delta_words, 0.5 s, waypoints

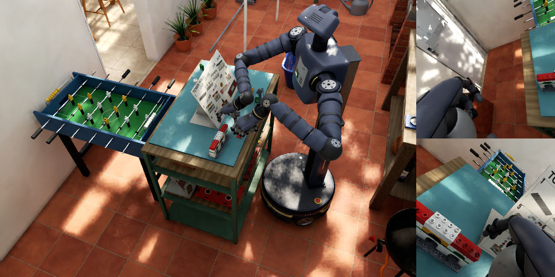R 12 1414 1336, 0 100 0, -93 0 37, 82, tips 15 -3 125, 23 92 126, 6 97 126, -10 40 66, -22 39 59. L 84 1208 1060, 0 100 0, 99 0 14, 35, tips 15 -12 111, 15 -81 112, 6 -43 74, -10 -40 66, -21 -39 59. Base. Camera 2437, -5 76 65, 100 7 0

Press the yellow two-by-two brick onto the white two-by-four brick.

R right 36 up 3 away 150 ccw 29 close 24t500513500i500490499m500486500r500500500l501500499 L away 1 tipaway 0 open 1t500500500i500500500m500500499r500500499l500500500 B500500500
